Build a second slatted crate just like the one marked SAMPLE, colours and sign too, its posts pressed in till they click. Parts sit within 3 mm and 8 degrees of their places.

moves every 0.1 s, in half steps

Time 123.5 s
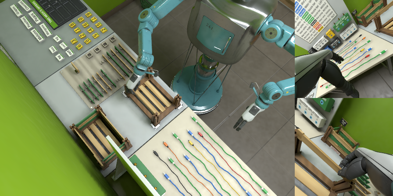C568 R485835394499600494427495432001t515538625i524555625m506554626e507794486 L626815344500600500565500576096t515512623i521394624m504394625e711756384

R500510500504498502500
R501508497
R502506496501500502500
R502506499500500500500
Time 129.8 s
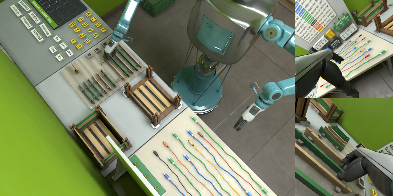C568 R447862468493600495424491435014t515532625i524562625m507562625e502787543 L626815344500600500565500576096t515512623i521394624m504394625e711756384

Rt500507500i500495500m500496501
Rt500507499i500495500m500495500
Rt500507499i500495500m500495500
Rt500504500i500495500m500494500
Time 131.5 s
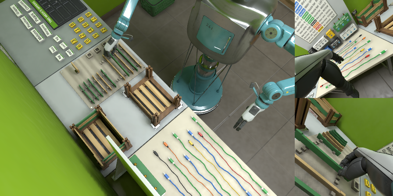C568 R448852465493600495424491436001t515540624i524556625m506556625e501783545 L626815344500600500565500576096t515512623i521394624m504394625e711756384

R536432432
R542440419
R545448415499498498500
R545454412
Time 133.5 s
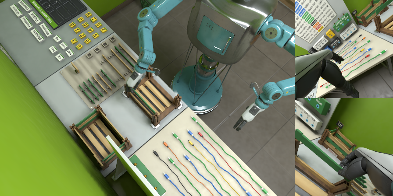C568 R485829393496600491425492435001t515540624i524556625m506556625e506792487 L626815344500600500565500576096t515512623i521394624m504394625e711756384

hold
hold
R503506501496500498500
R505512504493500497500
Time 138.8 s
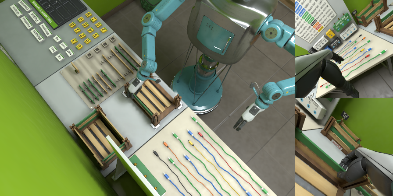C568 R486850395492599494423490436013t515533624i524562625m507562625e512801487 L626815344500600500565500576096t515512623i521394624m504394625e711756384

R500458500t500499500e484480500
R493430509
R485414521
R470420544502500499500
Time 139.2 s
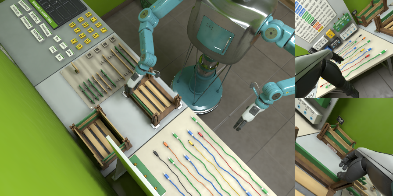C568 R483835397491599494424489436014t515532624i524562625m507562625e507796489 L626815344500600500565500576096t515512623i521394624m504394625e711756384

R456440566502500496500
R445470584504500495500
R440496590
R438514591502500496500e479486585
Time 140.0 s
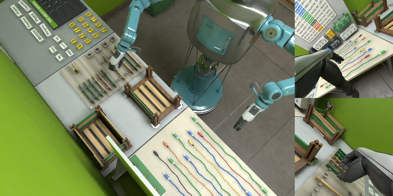C568 R459836434496600497424495435014t515532624i524562625m507562625e498789520 L626815344500600500565500576096t515512623i521394624m504394625e711756384

R443546583502500496500
R444548582502500496500
R446552581
R448556580503500498500
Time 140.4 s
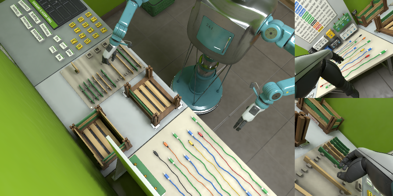C568 R447847451499600499424498435014t515532624i524562625m507562625e499788531 L626815344500600500565500576096t515512623i521394624m504394625e711756384

R451558574502500496500
R463550555
R477538532
R490520515
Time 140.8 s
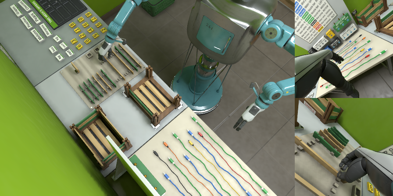C568 R440857462500600500424500435014t515532624i524562625m507562625e500789534 L626815344500600500565500576096t515512623i521394624m504394625e711756384

R496508505
hold
hold
hold
R501510502
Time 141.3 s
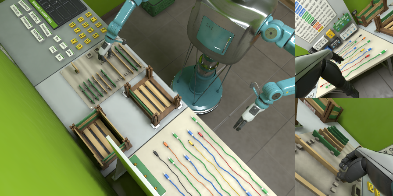C568 R440857462500600500424500435014t515532624i524562625m507562625e500789534 L626815344500600500565500576096t515512623i521394624m504394625e711756384

R501522502502500499500
R501528502
R500526500
R500516500
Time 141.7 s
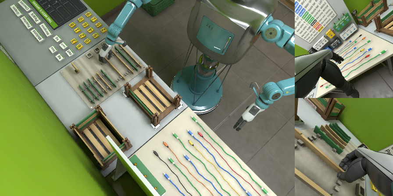C568 R440863462501600500424501435014t515532624i524562625m507562625e501791532 L626815344500600500565500576096t515512623i521394624m504394625e711756384

R500506500
hold
Rt500502500i500498500m500497500
Rt500504500i500496500m500495500
Rt500504500m500495500
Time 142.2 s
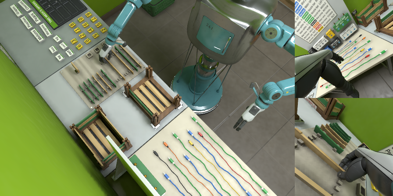C568 R440863462500600500424501435009t515534624i524559625m507558625e501792532 L626815344500600500565500576096t515512623i521394624m504394625e711756384

Rt500504500i500496500m500495500
Rt500504500i500496500m500495500
Rt500504500i500496500m500495500
Rt500499500i500495500m500500499
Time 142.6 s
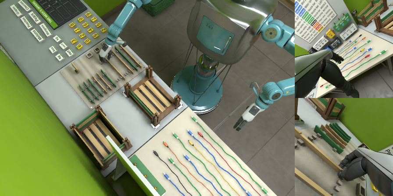C568 R440863462500600500424500435003t515536625i524555625m507555626e501791532 L626815344500600500565500576096t515512623i521394624m504394625e711756384

hold
Rt501508498i499498499m499496498
Rt502515496i498497498m499493498
Rt502519494i498495497m499491497
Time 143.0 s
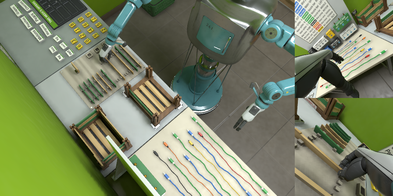C568 R440863462500600500424500435001t515538625i524555625m506554625e501791532 L626815344500600500565500576096t515512623i521394624m504394625e711756384

Rt502517494i498493497
Rm499491496
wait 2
R500484500
R500464500
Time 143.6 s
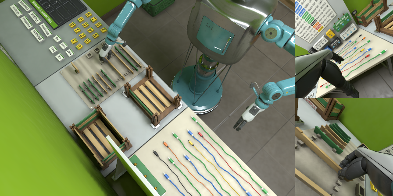C568 R440861462500600500424500435001t515538624i523554625m506554626e501791532 L626815344500600500565500576096t515512623i521394624m504394625e711756384

R501440497e490468518
R507422491e488462519
R514408480e489464513
R520406467e490470503
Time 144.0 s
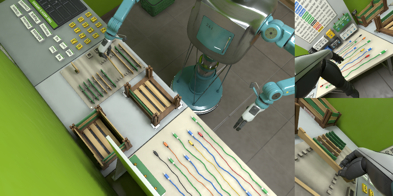C568 R442844459500600500424500435001t515538624i523555625m506554626e499784536 L626815344500600500565500576096t515512623i521394624m504394625e711756384

R528412453t501515494m500491495
R537422441499500498500
R547434430
R550444424499498498500
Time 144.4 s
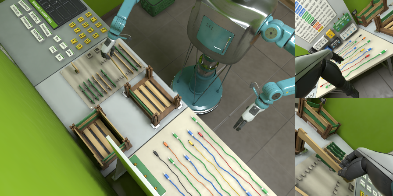C568 R451828446501600500424500435001t515538624i523554625m507553625e496781531 L626815344500600500565500576096t515512623i521394624m504394625e711756384

R553456417
R555466413499500498500
R557478412497500499500
R557484412497500499500
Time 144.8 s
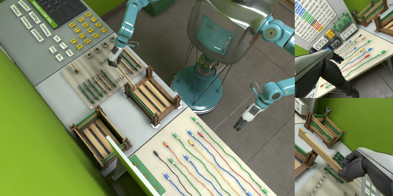C568 R462821428501600498424500435001t515538624i523554625m507553625e496784518 L626815344500600500565500576096t515512623i521394624m504394625e711756384

R557490412
R559496411499500498500e510506419
R559506411e516504421
R556512411497500499500
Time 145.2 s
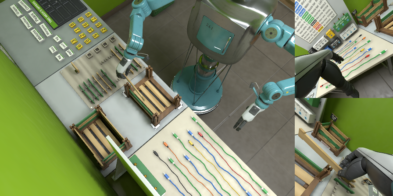C568 R475821409502600498424500435001t515538624i523554625m507553625e498785501 L626815344500600500565500576096t515512623i521394624m504394625e711756384

R557520412t500516495
R552528420497498499500
R538532442
R523530468
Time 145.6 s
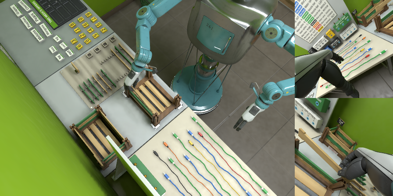C568 R484827394503600497424500435001t515538625i523554625m507553625e504788486 L626816344500600500565500576096t515512623i521394624m504394625e711756384

R509520488
R502508496
R500502500
hold
hold
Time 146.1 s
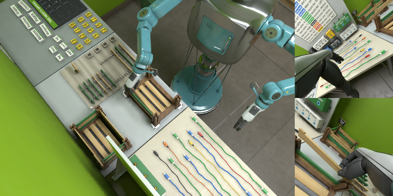C568 R485829393503600496424500434001t515538625i523554625m507553625e506789484 L626815344500600500565500576096t515512623i521394624m504394625e711756384

hold
R500506500497494499500t499516494i499494498
R500510500496488498500
R500514500
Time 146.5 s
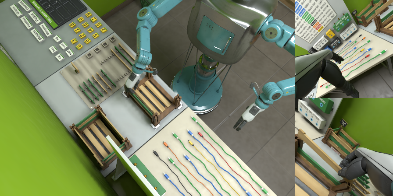C568 R485830393504600495428499431001t515538625i524555625m507553625e505790486 L626815344500600500565500576096t515512623i521394624m504394625e711756384

R500516500499496498500
R499514503
R498510504
R498508501502500503500
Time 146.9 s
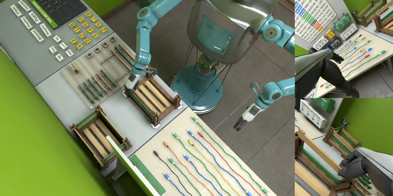C568 R485833394504600495428499430001t515538625i524555625m507553625e506791487 L626815344500600500565500576096t515512623i521394624m504394625e711756384

R500510500505500504500
R502508499504500502500
R502504499
hold
hold
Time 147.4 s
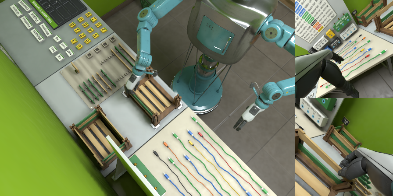C568 R485834394502600497428500430001t515538625i524555625m507553625e506791486 L626815344500600500565500576096t515512623i521394624m504394625e711756384

hold
R500506500502500503500
R500510500
R502510499499502503500
R502506496t499515494m498490495
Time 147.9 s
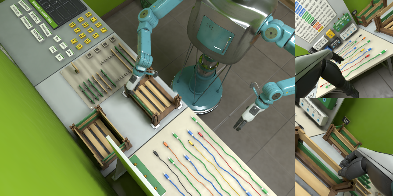C568 R485836394500600498428499430001t515538625i524555625m507553625e507792485 L626815344500600500565500576096t515512623i521394624m504394625e711756384

R501506497
R500508500499500498500
R499508503
R496508505
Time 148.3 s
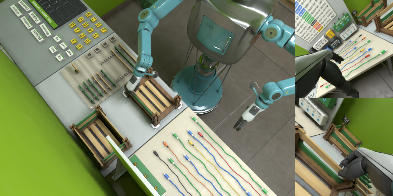C568 R485838394501600497428499431001t514538624i524554625m505553625e507793485 L626815344500600500565500576096t515512623i521394624m504394625e711756384

R497512502
R498518501501500502500
R500518500
R501516502t500512496i499496498m500493496
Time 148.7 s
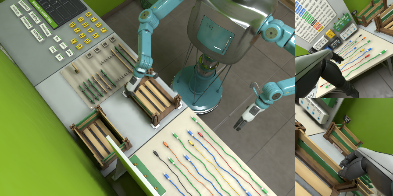C568 R485841394500600498428498431001t514538624i524554625m505553625e508794485 L626815344500600500565500576096t515512623i521394624m504394625e711756384

Rt500504499i500499500m500497499
R498504501t500499500i500501500m500501500
Rt500499500i500501500m500501500
Rt500498500i500502500m500502500
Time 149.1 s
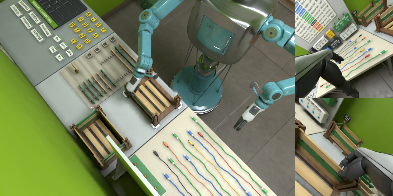C568 R485842394500600498428499431004t514536625i524556625m505554625e508794486 L626815344500600500565500576096t515512623i521394624m504394625e711756384

Rt500498500i500503500m500502500
Rt500496500i500505500m500506500
Rt501497500m501505500
Rm501504500
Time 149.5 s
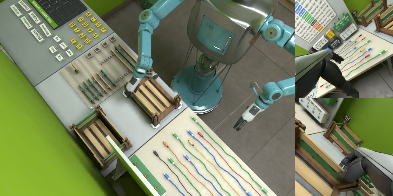C568 R485842394500600498428499431012t514533625i524560625m505559625e508794486 L626815344500600500565500576096t515512623i521394624m504394625e711756384

Rm501502500
Rm501501500
hold
hold
R500480500
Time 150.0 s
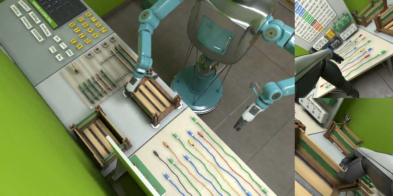C568 R485842394500600498428499431014t515532625i524561625m506561625e508794486 L626815344500600500565500576096t515512623i521394624m504394625e711756384

R499460503i500501500m500501500e485480502
R492442521
R483438545
R471456573502502499500
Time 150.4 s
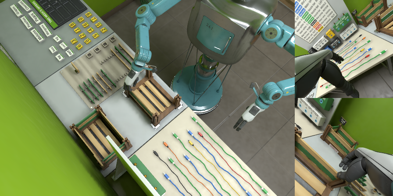C568 R482830400500600497428498431015t515532625i524562625m506562625e503790490 L626815344500600500565500576096t515512623i521394624m504394625e711756384

R464486592
R461510598502502499500
R461518598502502499500
R461526598
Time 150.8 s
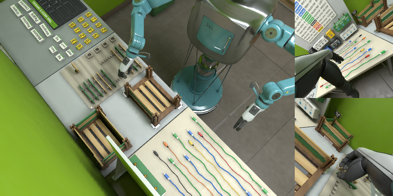C568 R474831421500600498427499432015t515532625i524562625m506562625e498790509 L626815344500600500565500576096t515512623i521394624m504394625e711756384

R461530595502502499500e493486593
R461534595
R461536595500504500500
R463540594
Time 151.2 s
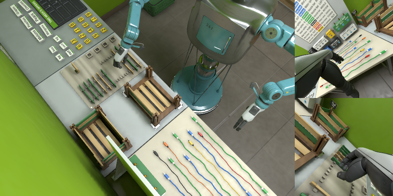C568 R466839441500600499425499433015t515532625i524562625m506562625e498787528 L626815344500600500565500576096t515512623i521394624m504394625e711756384

R463540594503502501500
R464544592503502501500
R463546590
R465550589500502500500
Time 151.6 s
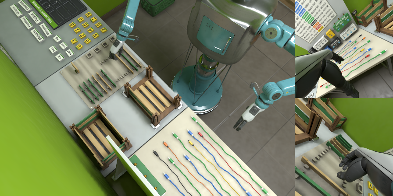C568 R458848461500600500425499434015t515532625i524562625m506562625e500782542 L626815344500600500565500576096t515512623i521394624m504394625e711756384

R467550585
R475544564500502500500
R485534537
R493520516
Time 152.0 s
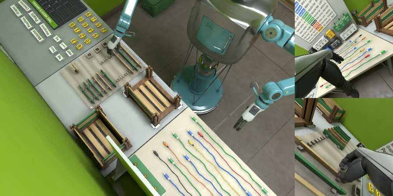C568 R453857473500600499424500435015t515532625i524562625m506562625e502780549 L626815344500600500565500576096t515512623i521394624m504394625e711756384

hold
hold
R500500500
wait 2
R500510500502500499500
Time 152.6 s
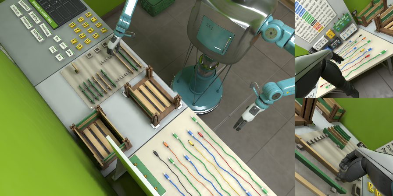C568 R453857473500600500424500435015t515532625i524562625m506562625e502780549 L626815344500600500565500576096t515512623i521394624m504394625e711756384

R501522502
R501528502
R500524500
R500514500
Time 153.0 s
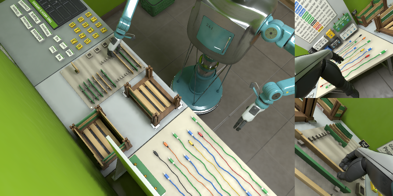C568 R453862473500600500424500435015t515532625i524562625m506562625e502783547 L626815344500600500565500576096t515512623i521394624m504394625e711756384

R500506500
hold
Rt500504500i500497500m500497500
Rt500506500i500495500m500495500
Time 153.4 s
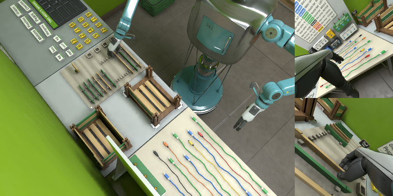C568 R453863473500600500424500435012t515534625i524561626m506561625e502783547 L626815344500600500565500576096t515512623i521394624m504394625e711756384

Rt500506500i500495500m500495500
Rt500506500i500494500m500495500
Rt500505500i500494500m500495500
Rt500501500i500497500m500499500
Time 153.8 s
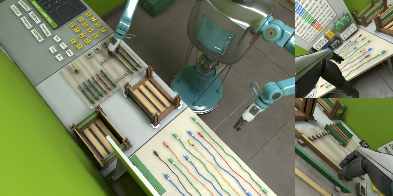C568 R453863473500600500424500435003t515538626i524555626m506556626e502783547 L626815344500600500565500576096t515512623i521394624m504394625e711756384

Rt501508497i499497498m500498498
Rt502514494i498495497m499495497
Rt502518493i498493497m499493496
Rt502516494
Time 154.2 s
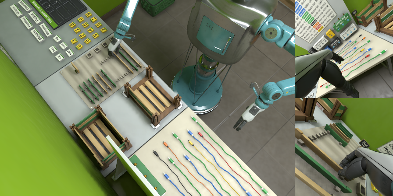C568 R453863473500600500424500435001t515540624i524556626m506556625e502783547 L626815344500600500565500576096t515512623i521394624m504394625e711756384

Ri498492497
hold
hold
R500482500
R502462499
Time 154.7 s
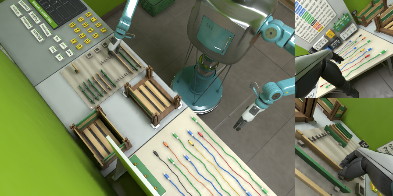C568 R453860473500600500424500435001t515540624i523556625m506556625e502783547 L626815344500600500565500576096t515512623i521394624m504394625e711756384

R508438493
R519422484
R536416471
R553420457499500498500
